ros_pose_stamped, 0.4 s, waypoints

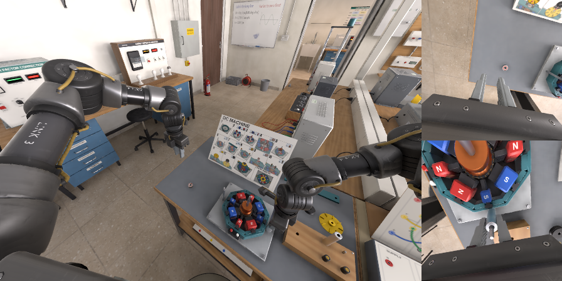R 389 -186 85, 0 0 -100, 91 -41 0, 21. L 581 260 197, 0 0 -100, -41 -91 0, 24. Base. Camera 133 16 692, 75 15 -65, 19 -98 0
right_pose: {position: {x: 0.3895, y: -0.1862, z: 0.0847}, orientation: {x: 0.839, y: 0.545, z: -0.001, w: 0.001}}
right_gripper: {position: 0.0209}
left_pose: {position: {x: 0.5806, y: 0.2603, z: 0.1967}, orientation: {x: -0.978, y: 0.211, z: 0.000, w: 0.001}}
left_gripper: {position: 0.0245}
base: {forward: 0.0000, left: 0.0000, turn_left: 0.000}

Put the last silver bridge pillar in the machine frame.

right_pose: {position: {x: 0.3896, y: -0.1862, z: 0.0845}, orientation: {x: 0.837, y: 0.548, z: 0.005, w: -0.002}}
right_gripper: {position: 0.0339}
left_pose: {position: {x: 0.5805, y: 0.2601, z: 0.1961}, orientation: {x: -0.978, y: 0.211, z: 0.000, w: 0.001}}
base: {forward: 0.0000, left: 0.0000, turn_left: 0.001}
